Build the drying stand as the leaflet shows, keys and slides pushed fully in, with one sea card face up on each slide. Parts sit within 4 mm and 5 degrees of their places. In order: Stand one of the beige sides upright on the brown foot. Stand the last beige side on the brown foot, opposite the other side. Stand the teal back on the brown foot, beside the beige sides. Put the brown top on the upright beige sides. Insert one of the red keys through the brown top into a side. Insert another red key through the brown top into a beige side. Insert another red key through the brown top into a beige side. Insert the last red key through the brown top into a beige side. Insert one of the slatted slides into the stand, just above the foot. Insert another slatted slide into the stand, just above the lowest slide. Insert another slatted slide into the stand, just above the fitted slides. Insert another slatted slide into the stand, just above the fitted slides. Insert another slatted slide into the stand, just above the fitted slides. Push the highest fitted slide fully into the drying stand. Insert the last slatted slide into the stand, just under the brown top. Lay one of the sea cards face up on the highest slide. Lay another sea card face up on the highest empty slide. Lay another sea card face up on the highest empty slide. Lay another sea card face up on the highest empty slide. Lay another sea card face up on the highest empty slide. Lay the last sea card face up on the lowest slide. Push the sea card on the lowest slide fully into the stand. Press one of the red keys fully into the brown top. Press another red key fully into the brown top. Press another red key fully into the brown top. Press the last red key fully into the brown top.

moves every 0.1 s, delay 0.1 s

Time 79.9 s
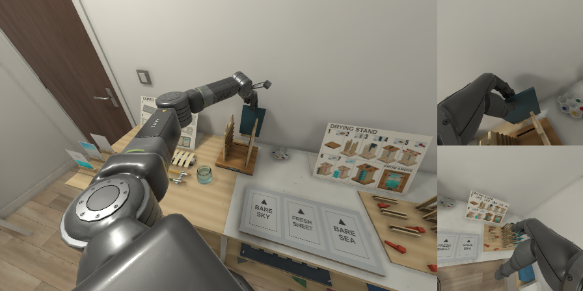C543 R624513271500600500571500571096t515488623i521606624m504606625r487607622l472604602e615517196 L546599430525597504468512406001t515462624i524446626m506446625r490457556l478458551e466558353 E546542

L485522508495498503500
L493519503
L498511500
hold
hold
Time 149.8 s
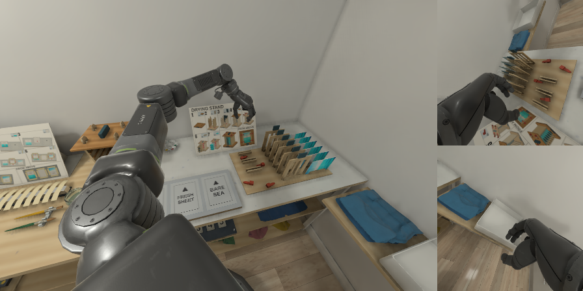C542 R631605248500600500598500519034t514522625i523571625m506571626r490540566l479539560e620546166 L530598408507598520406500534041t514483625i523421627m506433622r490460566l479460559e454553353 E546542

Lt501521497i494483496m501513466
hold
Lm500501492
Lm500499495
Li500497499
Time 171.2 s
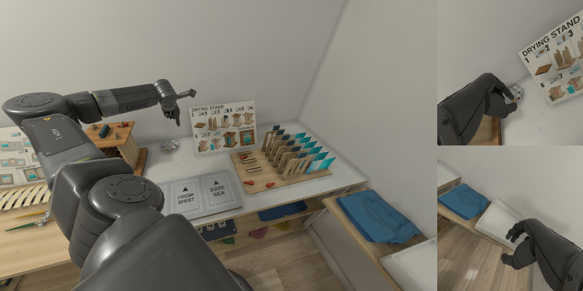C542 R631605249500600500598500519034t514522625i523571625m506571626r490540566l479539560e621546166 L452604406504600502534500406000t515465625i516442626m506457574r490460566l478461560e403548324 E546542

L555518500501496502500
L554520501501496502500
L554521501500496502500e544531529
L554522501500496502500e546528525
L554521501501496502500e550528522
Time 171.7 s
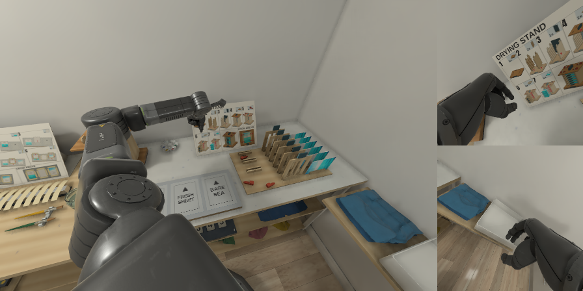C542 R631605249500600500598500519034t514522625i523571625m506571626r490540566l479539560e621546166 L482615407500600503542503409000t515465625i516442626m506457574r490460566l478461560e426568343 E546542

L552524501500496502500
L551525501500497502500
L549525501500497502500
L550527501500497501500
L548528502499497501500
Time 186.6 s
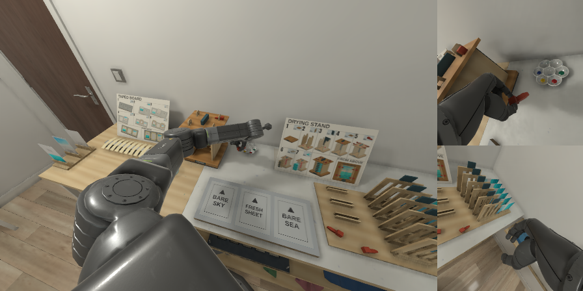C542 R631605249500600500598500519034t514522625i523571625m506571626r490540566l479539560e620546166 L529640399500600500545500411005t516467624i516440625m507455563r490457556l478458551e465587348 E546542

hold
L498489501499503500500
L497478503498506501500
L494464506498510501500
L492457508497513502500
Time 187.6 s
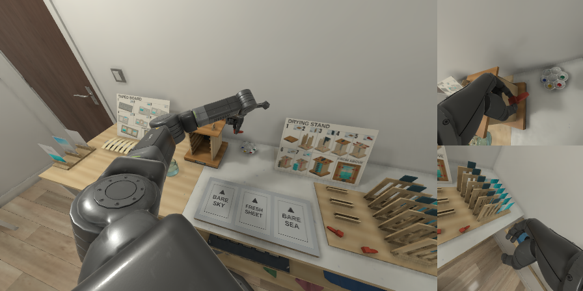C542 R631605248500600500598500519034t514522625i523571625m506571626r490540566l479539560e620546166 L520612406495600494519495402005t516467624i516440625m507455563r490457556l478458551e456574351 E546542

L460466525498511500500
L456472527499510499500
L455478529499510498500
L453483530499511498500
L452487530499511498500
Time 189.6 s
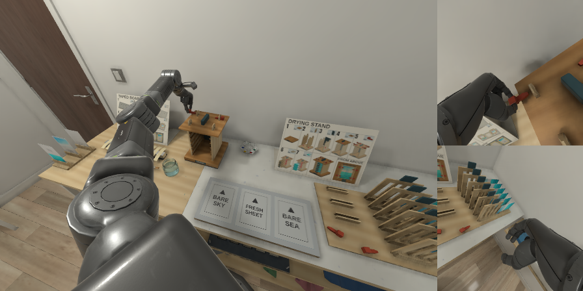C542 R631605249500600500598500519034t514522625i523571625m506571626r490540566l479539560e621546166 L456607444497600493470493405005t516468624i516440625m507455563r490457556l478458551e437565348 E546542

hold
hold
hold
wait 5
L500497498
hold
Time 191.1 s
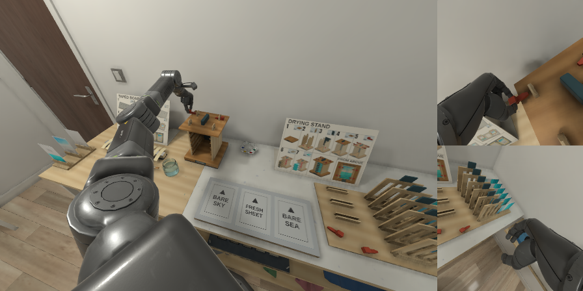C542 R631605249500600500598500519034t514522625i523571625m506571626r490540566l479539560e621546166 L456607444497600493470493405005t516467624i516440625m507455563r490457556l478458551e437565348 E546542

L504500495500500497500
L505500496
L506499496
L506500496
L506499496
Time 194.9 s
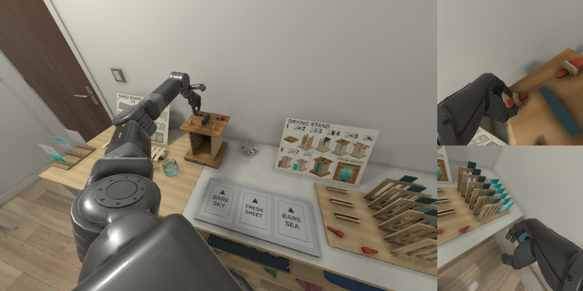C542 R631605249500600500598500519034t514522625i523571625m506571626r490540566l479539560e621546166 L468607439500600493469494405013t516473624i515434625m507455563r490457556l478458551e435567347 E546542

Lm500501505r500500502l500500501
Lm500500502r500500502l500500501 E498501
Lm500500501l500500501 E482504
Lr500500502l500500501 E455508
Ll500500501 E427513
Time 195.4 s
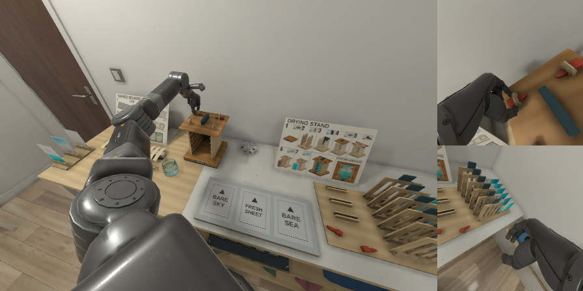C543 R631605253500600500598500522034t514522625i523571625m506571626r490540566l479539560e623546170 L461607438500600493472494404014t515473624i515433625m507456568r490458559l477458553e431567345 E544542

Lr500501501 E415515
Lr500501501 E427513
Ll501501501
hold
hold
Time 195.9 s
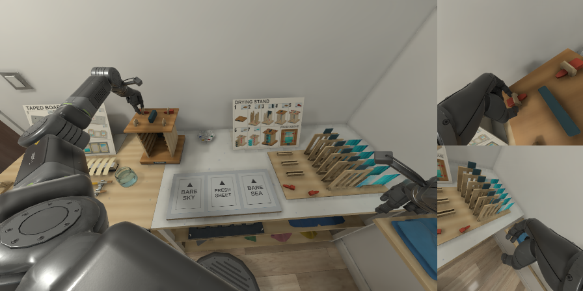C546 R615604295500600500585500553034t514522625i523571625m506571626r490540566l479539560e636545214 L394606414503600494506494400013t515473624i515433625m507456568r490459561l477459554e396566315 E524546

hold
Ll501501501
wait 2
L501489499t500505500i500495500m500500502r500500502l500500502
L501480499t500508500i500492500m500501503
L502473499500501500500m500501504r500500502l500501502
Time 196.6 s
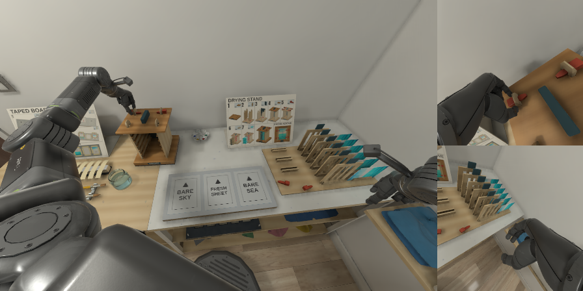C547 R614604298500600500583500555034t514522625i523571625m506571626r490540566l479539560e636545217 L390605411503600494508493401015t515474624i515433625m507456568r490459561l479460556e394565313 E523546

L506473499m499500504r500500502l500500502
L515477499499503499500r500500502
L525483499498505498500m500499502r500500502l501500502
L538489497498508496500
L548493495498509495500m500500501r500501501
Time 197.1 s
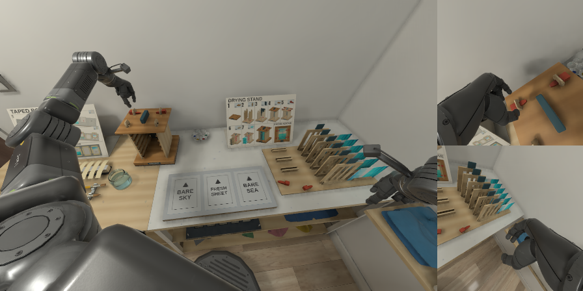C547 R614604298500600500583500555034t514522625i523571625m506571626r490540566l479539560e636545217 L397593411505600492503492400025t515481624i515425625m506456574r490459565l479461559e397562316 E523546

L553499491499510494500e498504497
L555504489501510493500
L553510487502509493500
L553514486502509492500
L551516486503508493500
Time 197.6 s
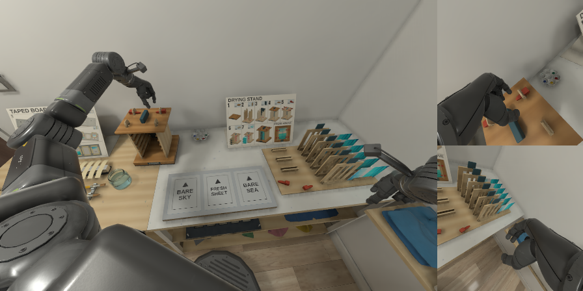C547 R614604298500600500583500555034t514522625i523571625m506571626r490540566l479539560e636545217 L421594407512599491486493401025t515481624i515425625m506457574r490460566l479461560e395565314 E523546

L551519486504508493500
L551521484504508493500
L550522483504507493500
L549522483504506494500e499509496
L549524483504506494500e502509499
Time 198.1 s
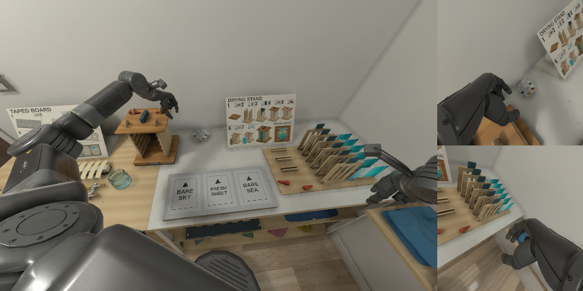C547 R614604298500600500583500555034t514522625i523571625m506571626r490540566l479539560e636545217 L448604400523597495472501404025t515481624i515425625m506457574r490460566l479461560e394571311 E523546

L548524483504506495500
L548525482504506495500
L547525481505505496500
L547526480505505496500
L546525480504504497500
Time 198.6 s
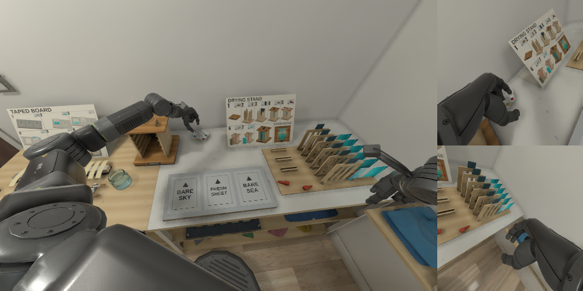C547 R614604298500600500583500555034t514522625i523571625m506571626r490540566l479539560e636545217 L475619391531595500462512408025t515481624i515425625m506457574r490460566l479461560e397580312 E523546

L547525480504504497500
L547525480504503497500
L547525479504503498500
L547524478503502499500
L546523477503501499500
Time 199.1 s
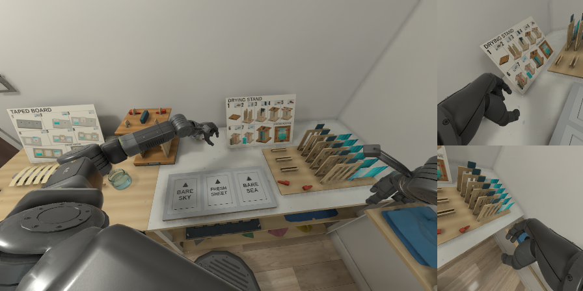C547 R614604298500600500583500555034t514522625i523571625m506571626r490540566l479539560e636545217 L497631383535593503458519411025t515481624i515425625m506457574r490460566l479461560e405590314 E523546

L546522477503501500500e530528501
L547522477e534527501
L547520477501500501500e538526500
L548519476501499502500e541527498
L549516476501498503500e544524497
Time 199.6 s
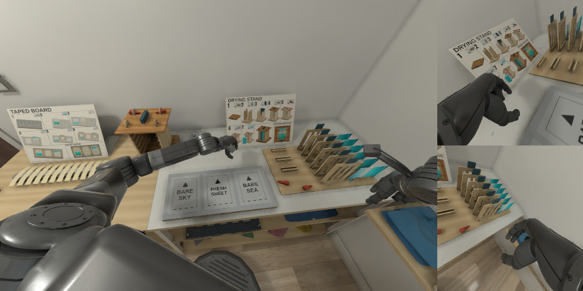C547 R613604298500600500583500555034t514522625i523571625m506571626r490540566l479539560e635545217 L522643371535593506456522413025t515481624i515425625m506457574r490460566l479461560e422604314 E523546

L549515475500497503500e548521496
L550513475499497503500
L549511476498497504500
L550508476497496505500
L550506476496496505500
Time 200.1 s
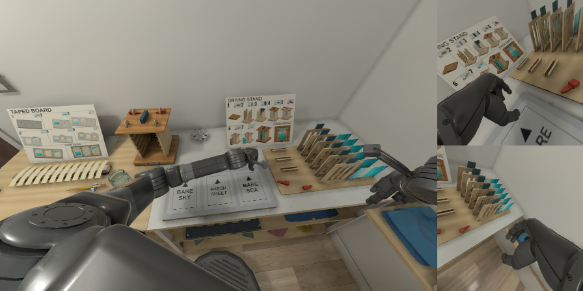C547 R613604298500600500583500555034t514522625i523571625m506571626r490540566l479539560e635545217 L548651359530595506459519411025t515481624i515425625m506457574r490460566l479461560e446615312 E523546

L551504476495496505500e559497493
L551502476495495505500e561492492
L548499478495495505500e559487492
L544498480494495504500e553479496
L534497485495496503500e542475500
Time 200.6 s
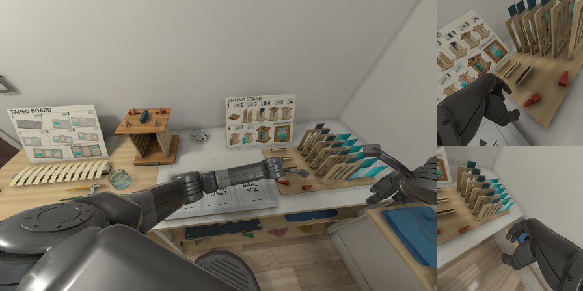C547 R613604298500600500583500555034t514522625i523571625m506571626r490540566l479539560e635545218 L576654346519598499466505406025t515481624i515425625m506457574r490460566l479461560e482610308 E523546

L523497490497497502500e530478501
R498499500 L511498495e516487501
hold
hold
hold
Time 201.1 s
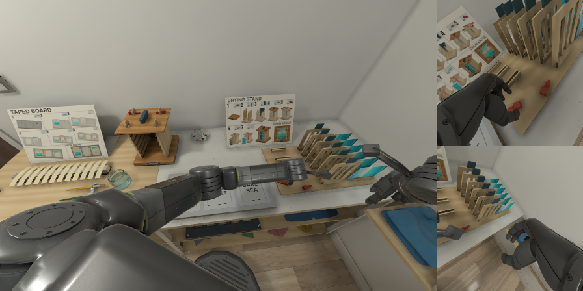C547 R613604298500600500583500555034t514522625i523571625m506571626r490540566l479539560e635545218 L585653343517598495469501405025t515481624i515425625m506457574r490460566l479461560e489604309 E523546

hold
hold
hold
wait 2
L497499500
hold
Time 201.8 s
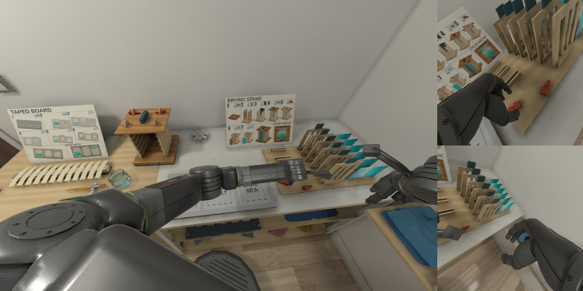C547 R613604298500600500583500555034t514522625i523571625m506571626r490540566l479539560e635545218 L585653343517598495469501405025t515481624i515425625m506457574r490460566l479461560e489604309 E523546

L497499501
hold
L499499500
L499499499
L499502499500500501500t500496500i500504500
L500508499499499501500e505497499
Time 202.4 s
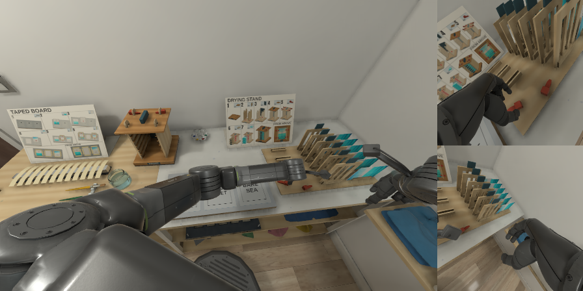C547 R613604298500600500583500555034t514522625i523571625m506571626r490540566l479539560e635545218 L584654343517598495469501405025t515481624i515425625m506457574r490460566l479461560e489605309 E523546

L500515499e505496500
L499520499t500497500i500504500e504496500
L499519500i499504500e504497500
L499514500t499497500i499504500e504497500
L498508500t500497500i500504500e503498500
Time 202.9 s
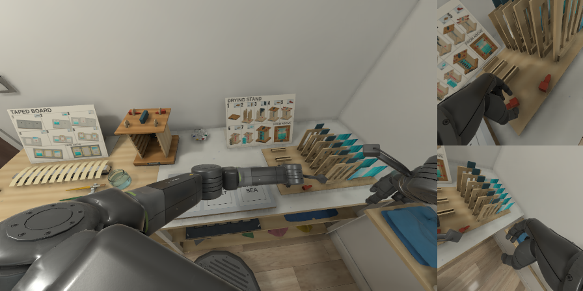C547 R613604298500600500583500555034t514522625i523571625m506571626r490540566l479539560e635545218 L584662343516599495470500405018t515477624i516431625m506457574r490460566l479461560e491603309 E523546

Li500505500
Lt500497500i500505500
Li500505500
Lt500497500i501505500
Lt500497500i501505500
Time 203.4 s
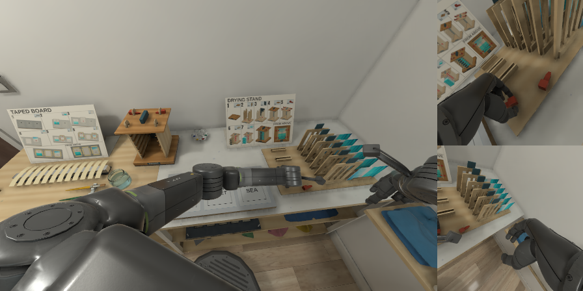C547 R613604298500600500583500555034t514522625i523571625m506571626r490540566l479539560e635545218 L584664343516599495470500405011t515473624i515437625m506457574r490460566l479461560e491603309 E523546

Lt500497500i501505500
Lt500499500
Lt500496499i500505498m500500499
Lt501490497i501510496m500500497r500500497l500500498
Lt501484495i502515494
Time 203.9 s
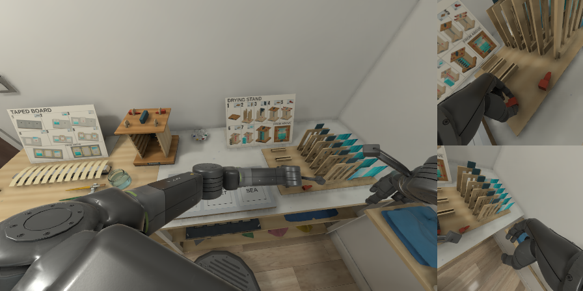C547 R613604298500600500583500555034t514522625i523571625m506571626r490540566l479539560e635545218 L584664343516599495470500405007t515472624i516441626m506457574r490460566l479461560e491603309 E523546

Li502514495m500500497r500500497l501500497
L499498499t501485496m500500497r500500497l501499497
L499492499m500500497r500500497
L499483499m500500497r500500497l500500498e499489510
L497474499499498500500i502515494m500500497r500500497l500500498e498481517
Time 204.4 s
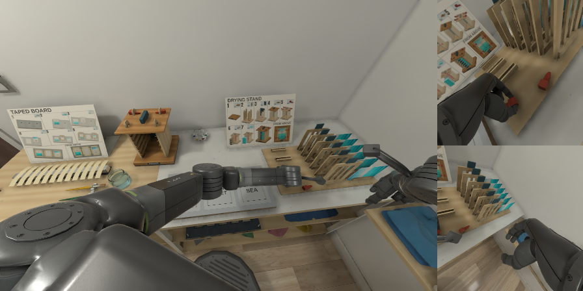C547 R613604298500600500583500555034t514522625i523571625m506571626r490540566l479539560e635545218 L584662343516599494470500405006t515470624i516442625m506456569r490460561l479460555e490601311 E523546

L493469497498496501500e498475520
L487463493495492502500m500500497r500499497l500499498e495471522
L481458490493489502500e492467524
L474455489491488501500m500500497l500499498e485473523
L468454490489488500500e478482520
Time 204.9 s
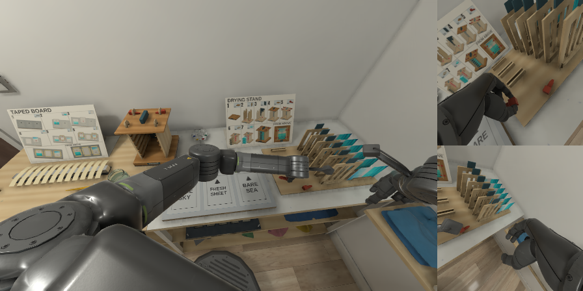C547 R613604298500600500583500555034t514522625i523571625m506571626r490540566l479539560e635545218 L580647341516598491480494402006t515470624i516442625m506456566r490460558l479460553e487590320 E523546

L464455493488489498500m500499498r500499499l500499499e471489518
L460456495488491496500e466491518
L457459498489493495500
L455462501490494495500r499498499
L453464504491495494500
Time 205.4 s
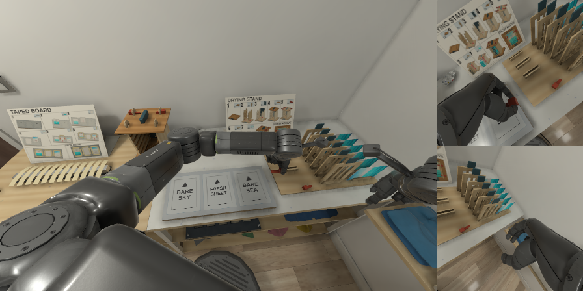C547 R613604298500600500583500555034t514522625i523571625m506571626r490540566l479539560e635545218 L560623337525594475497475403006t515470624i516442625m506455563r490459556l478458551e466583331 E523546

L451468507492496493500
L449471510492497493500e445495505
L449473513493498493500e444494501
L449474516495499493500e444494497
L448477518496500493500e445493493
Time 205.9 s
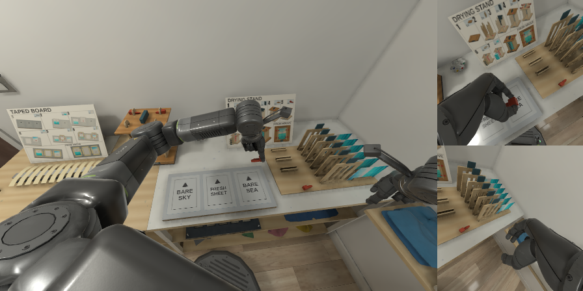C547 R613604298500600500583500555034t514522625i523571625m506571626r490540566l479539560e635545217 L539609340536587466500464407006t515470624i516442625m506455563r490457556l478458551e445582333 E523546

L448480520497500494500e448497489
L449482521499501495500
L449484522500501497500
L449485524501501498500
L450486526502501498500
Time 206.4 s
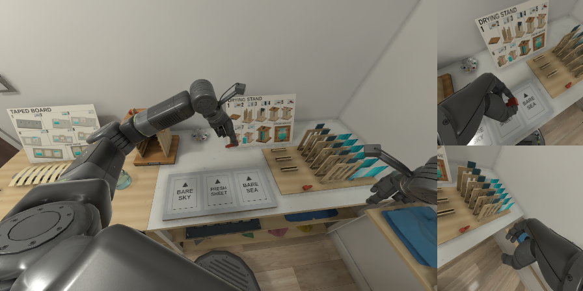C547 R614604298500600500583500555034t514522625i523571625m506571626r490540566l479539560e635545217 L513599350544582463495461408006t515470624i516442625m506455563r490457556l478458551e419579327 E523546

L450488526503501499500
L450490526504500501500
L451491527505500502500
L452492527506500503500
L452493527507500504500
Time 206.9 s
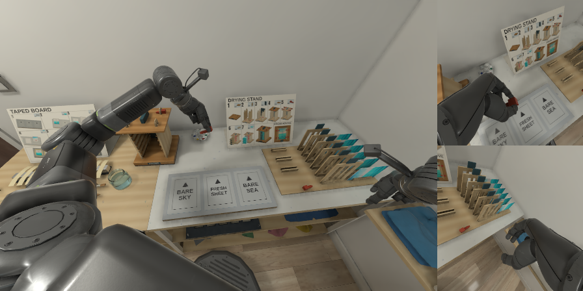C547 R614604298500600500583500555034t514522625i523571625m506571626r490540566l479539560e636545217 L488593364544583467494466406006t515470624i516442625m506455563r490457556l478458551e402573318 E523546

L452494527508499506500
L451496527509499507500
L452497527510498509500
L452499526511498510500
L455500523511497511500
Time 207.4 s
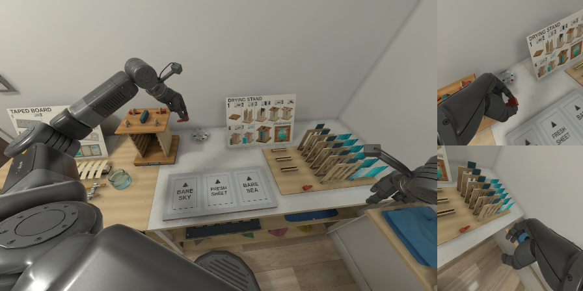C547 R614604298500600500583500555034t514522625i523571625m506571626r490540566l479539560e636545217 L463591379535591480498479402006t515470624i516442625m506455563r490457556l478458551e393568311 E523546

L458501520511497511500
L467502515510497510500
L477504509507497508500
L486512504505498505500
L491522502
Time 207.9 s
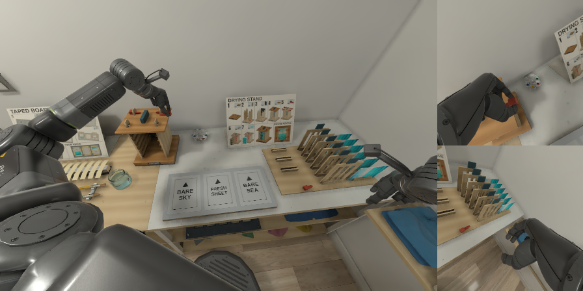C547 R614604298500600500583500555034t514522625i523571625m506571626r490540566l479539560e636545217 L443593389519598497505496400006t515470624i516442625m506455563r490457556l478458551e388566306 E523546

L495527500
L496525499e496498495
L498516499i502514495
hold
hold
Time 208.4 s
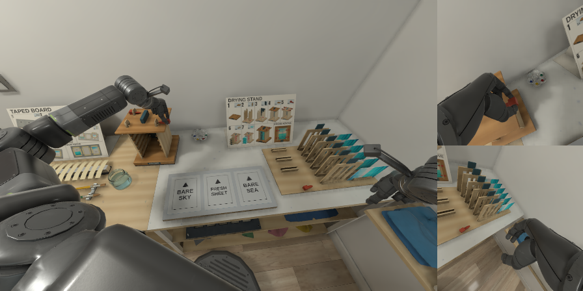C547 R614604298500600500583500555034t514522625i523571625m506571626r490540566l479539560e636545217 L440605390517598500506499400006t515470624i516442625m506455563r490457556l478458551e385565302 E523546

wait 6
L501499499
L502499499
hold
hold
hold
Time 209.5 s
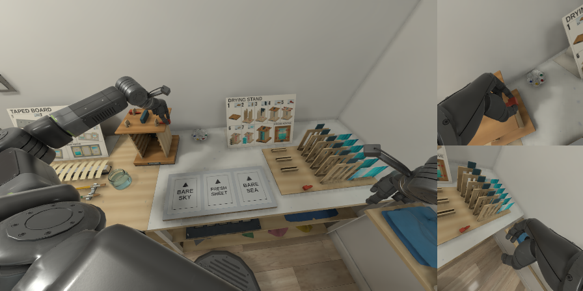C547 R614604298500600500583500555034t514522625i523571625m506571626r490540566l479539560e636545217 L440605390517598500506499400006t515470624i516442625m506455563r490457556l478458551e385565303 E523546

L500499499
L499500499500498500500
L498501498500496500500
L498501498500496500500
L497501499500497499500
L496500499
L495499499500499500500
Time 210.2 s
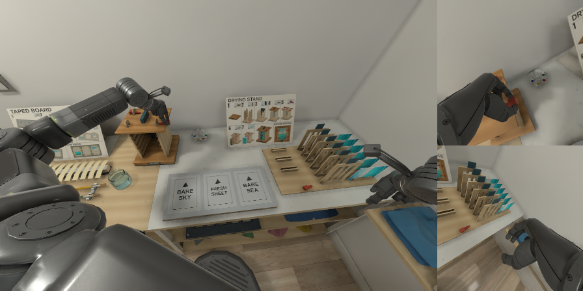C547 R614604298500600500583500555034t514522625i523571625m506571626r490540566l479539560e636545217 L439606390518598500511498401006t515470624i516442625m506455563r490457556l478458551e385565302 E523546

L494499499
L494500499
L495500499
L496499499
L496499498
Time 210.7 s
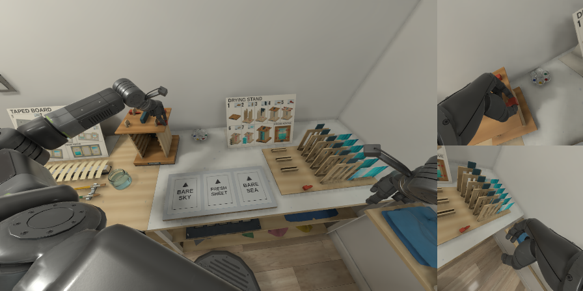C547 R614604298500600500583500555034t514522625i523571625m506571626r490540566l479539560e636545217 L436606390518598501512498401006t515470624i516442625m506455563r490457556l478458551e384564301 E523546

L495499498
L495499499
L496499500
L497499499
L496499497
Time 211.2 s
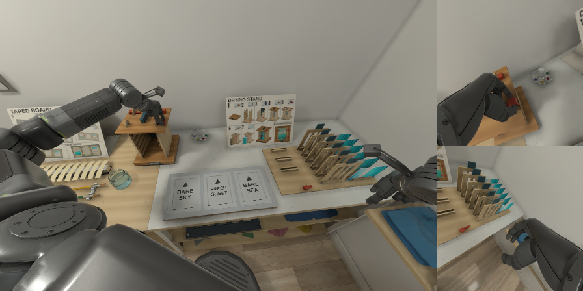C547 R614604298500600500583500555034t514522625i523571625m506571626r490540566l479539560e636545217 L434606390518598501512498401006t515470624i516442625m506455563r490457556l478458551e383563299 E523546

L496498498
L495498499
L494498500
L494499499
L495499499
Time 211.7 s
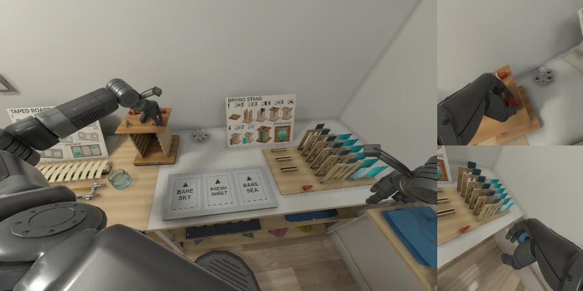C547 R614604298500600500583500555034t514522625i523571625m506571626r490540566l479539560e636545217 L431606389518598501512498401006t515470624i516442625m506455563r490457556l478458551e382562298 E523546

L495499498
L494499499
L494499499
hold
hold
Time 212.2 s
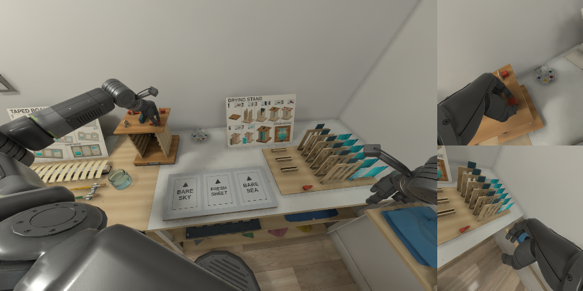C547 R614604298500600500583500555034t514522625i523571625m506571626r490540566l479539560e636545217 L428606389518598501512498401006t515470624i516442625m506455563r490457556l478458551e381561297 E523546

hold
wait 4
L500498499t501489497i502510497
L500497499t500497499i500503499
Lt500501500i500499500
Lt500502500i500499500
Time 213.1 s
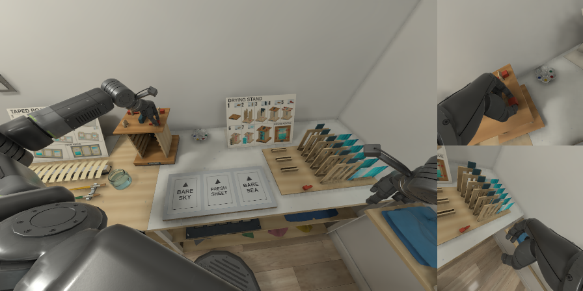C547 R614604298500600500583500555034t514522625i523571625m506571626r490540566l479539560e636545217 L428606389518598500512498401007t515470624i516441626m506455563r490457556l478458551e381561296 E523546

Lt500502500i500498500
Lt500502500i500498500
Lt500505500i499493499m500500502r500501502l500500501
Lt500504500m500502504r500502504l501502503
Lt500502500i499494500m500503505r500501503l501503504
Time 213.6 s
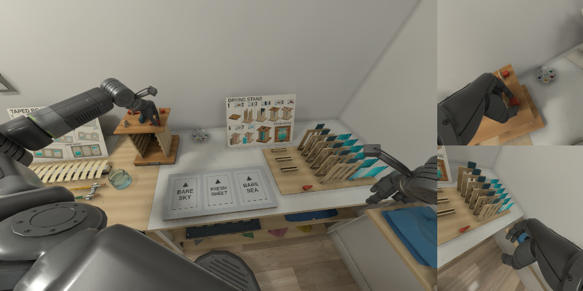C547 R614604298500600500583500555034t514522625i523571625m506571626r490540566l479539560e636545217 L428606389518598501512498401014t515474624i515436625m506455564r490458557l478458552e381560296 E523546

Lt500499500m500500505r500501506l500501503
Lm500500504l501502503
Lt500496500i500503500m500499506r500501506l501500504
Lt500498500i500501500r500501503l501500504
L501493499m500500502r500500502
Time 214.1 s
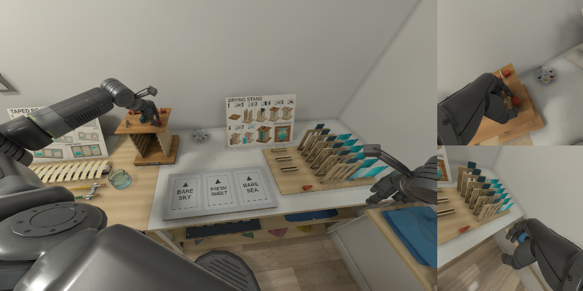C547 R614604298500600500583500555034t514522625i523571625m506571626r490540566l479539560e636545218 L428606389518598501512498401016t515475624i515432625m507457571r490459564l479462557e381560296 E523546

L501484500m500500501r500500501
L501477500
L501476499
L500482499
L500490499
